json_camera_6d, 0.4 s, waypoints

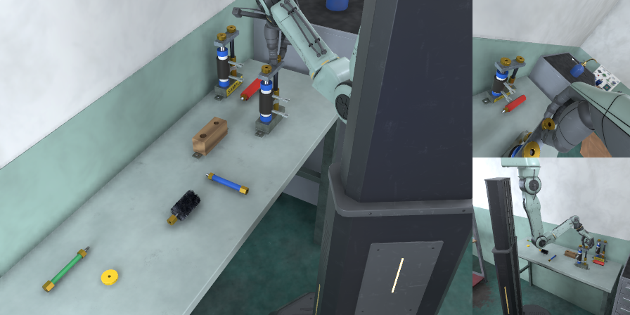R 115 -292 1428, 2 75 66, 32 -63 70, 20, tips 19 34 148, 31 74 151, 8 74 149, -14 52 67. Base. Camera 952, -3 -75 -66
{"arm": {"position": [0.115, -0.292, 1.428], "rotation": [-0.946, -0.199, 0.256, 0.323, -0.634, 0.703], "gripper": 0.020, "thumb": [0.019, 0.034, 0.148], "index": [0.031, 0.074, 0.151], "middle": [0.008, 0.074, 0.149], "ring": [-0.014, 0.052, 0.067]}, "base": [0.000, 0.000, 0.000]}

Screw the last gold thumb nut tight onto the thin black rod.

{"arm": {"position": [0.114, -0.292, 1.428], "rotation": [-0.589, -0.515, 0.622, 0.807, -0.408, 0.426], "gripper": 0.007, "thumb": [0.020, 0.037, 0.148], "index": [0.031, 0.072, 0.150], "middle": [0.008, 0.073, 0.149], "ring": [-0.014, 0.052, 0.067]}, "base": [0.000, 0.000, 0.000]}
